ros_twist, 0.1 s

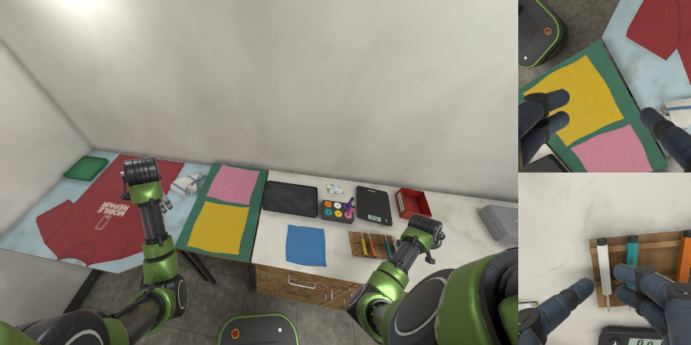R 363 -649 931, 7 0 -100, 18 98 1, 19, tips 0 -19 145, 12 17 147, -12 17 147. L 529 331 1150, -1 0 -100, 75 66 0, 66, tips 0 42 145, 12 -41 146, -12 -41 146. Base. Camera 112 -7 1771, 65 -4 -76, -7 -100 0

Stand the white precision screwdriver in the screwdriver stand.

right_twist: {linear: {x: 0.003, y: 0.001, z: -0.017}, angular: {x: 0.00, y: 0.00, z: 0.00}}
right_gripper: {position: 0.018}
right_thumb: {thumb_x: 0.000, thumb_y: 0.000, thumb_z: 0.000}
right_index: {index_x: 0.000, index_y: 0.000, index_z: 0.000}
right_middle: {middle_x: 0.000, middle_y: 0.000, middle_z: 0.000}
left_twist: {linear: {x: 0.000, y: 0.000, z: 0.000}, angular: {x: 0.00, y: 0.00, z: 0.00}}
left_gripper: {position: 0.066}
left_thumb: {thumb_x: 0.000, thumb_y: 0.000, thumb_z: 0.000}
left_index: {index_x: 0.000, index_y: 0.000, index_z: 0.000}
left_middle: {middle_x: 0.000, middle_y: 0.000, middle_z: 0.000}
cmd_vel: {linear: {x: 0.000, y: 0.000}, angular: {z: 0.00}}
